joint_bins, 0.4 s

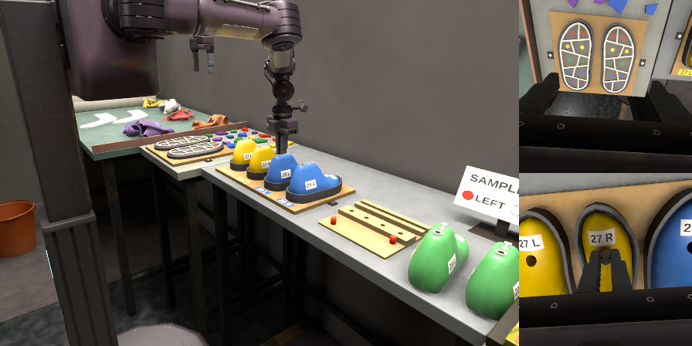R joints 86 8 -111 63 -69 6 -33, 551 -45 76, -1 0 -100, 1 -100 0, 12. L joints 143 51 -142 98 -80 29 125, 482 359 328, 0 0 -100, 0 -100 0, 110. Torso joints 870. Base. Camera -178 -926 430, 55 76 -35, 81 -59 0

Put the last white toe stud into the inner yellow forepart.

128 128 128 128 128 128 128 52 128 128 128 128 128 128 128 255 128 128 128 128
